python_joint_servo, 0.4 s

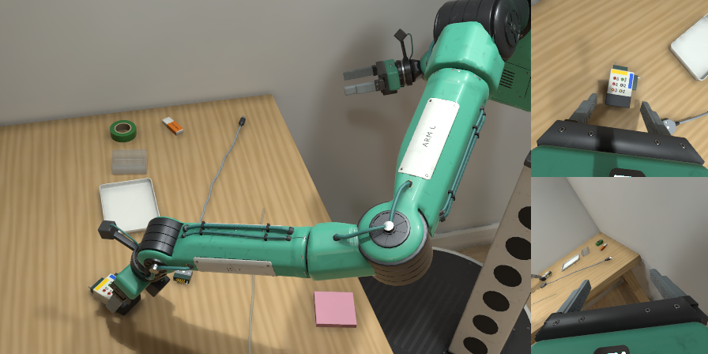R joints -32 -2 -17 124 34 -28 151, 403 -34 96, 80 52 -29, 44 -85 -30, 110. L joints -27 65 16 79 80 -49 157, 436 742 50, 44 0 -90, 0 -100 0, 80. Torso joints 745. Camera -170 1306 1093, 37 -63 -68, -83 -55 6
right.servo_j([-0.558, -0.037, -0.294, 2.157, 0.588, -0.493, 2.641])
right.gripper.move(0.110)
left.servo_j([-0.468, 1.127, 0.285, 1.373, 1.400, -0.860, 2.735])
left.gripper.move(0.080)
torso.move(0.745)

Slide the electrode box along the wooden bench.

left.servo_j([-0.199, 1.163, 0.003, 1.253, 1.337, -1.005, 2.791])
